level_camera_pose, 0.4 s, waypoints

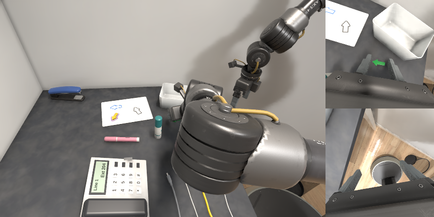R 337 484 608, 0 100 0, 68 0 73, 110. L 76 513 548, -23 76 61, 94 0 34, 48. Camera 545, 3 66 75, 100 -4 0
R584621402500600500568500573110 L519628387477576561594500534048

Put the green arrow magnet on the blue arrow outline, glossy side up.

L519632387478576561594500534048
